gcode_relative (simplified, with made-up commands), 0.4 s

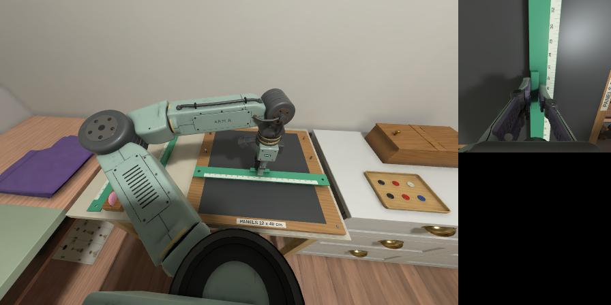R 565 -77 68, 0 0 -100, -100 -1 0, 12. Base. Head 5 48. Camera 235 7 512, 67 6 -74, 9 -100 0

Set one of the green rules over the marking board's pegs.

G91 G1 X-0.3 Y-0.3 Z-14.0 A0.0 B0.0 C0.0 S0.0
